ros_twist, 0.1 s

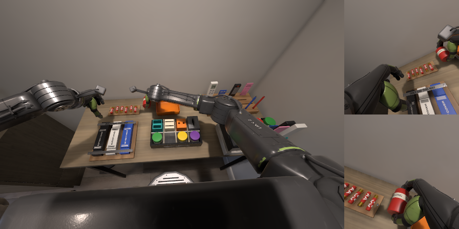R 574 123 68, 2 34 -94, 100 -5 0, 61, tips 15 9 124, 24 85 125, 6 85 125, -10 43 56, -22 42 51. L 427 305 202, 1 0 -100, -96 -26 -1, 63, tips 15 -8 124, 24 -86 126, 7 -86 125, -10 -40 66, -22 -39 60. Base. Head -3 56. Camera 95 -2 619, 56 -4 -83, -6 -100 0

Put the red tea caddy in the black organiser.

right_twist: {linear: {x: -0.002, y: 0.006, z: 0.006}, angular: {x: 0.00, y: 0.00, z: 0.00}}
right_gripper: {position: 0.046}
right_thumb: {thumb_x: 0.000, thumb_y: 0.000, thumb_z: 0.000}
right_index: {index_x: 0.000, index_y: 0.000, index_z: 0.000}
right_middle: {middle_x: 0.000, middle_y: 0.000, middle_z: 0.000}
right_ring: {ring_x: 0.000, ring_y: 0.000, ring_z: 0.000}
right_little: {little_x: 0.000, little_y: 0.000, little_z: 0.000}
left_twist: {linear: {x: 0.000, y: 0.000, z: 0.000}, angular: {x: 0.00, y: 0.00, z: 0.00}}
left_gripper: {position: 0.063}
left_thumb: {thumb_x: 0.000, thumb_y: 0.000, thumb_z: 0.000}
left_index: {index_x: 0.000, index_y: 0.000, index_z: 0.000}
left_middle: {middle_x: 0.000, middle_y: 0.000, middle_z: 0.000}
left_ring: {ring_x: 0.000, ring_y: 0.000, ring_z: 0.000}
left_little: {little_x: 0.000, little_y: 0.000, little_z: 0.000}
cmd_vel: {linear: {x: 0.000, y: 0.000}, angular: {z: 0.00}}
head: {pan: 0.00, tilt: 0.00}
